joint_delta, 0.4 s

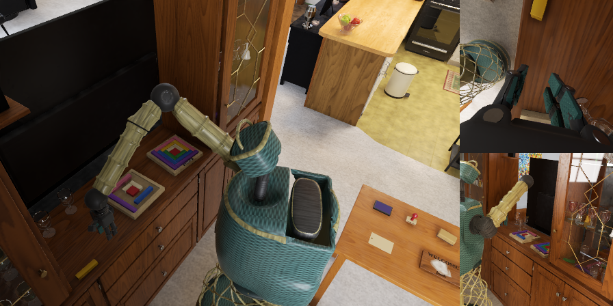R joints 129 9 48 104 -52 -55 2, 664 82 980, -1 -2 -100, 91 -41 0, 42. Torso joints 627. Base. Camera 100 822 2307, 7 -71 -70, -98 -17 8

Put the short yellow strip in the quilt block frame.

R465414533397524475521500 B500500500
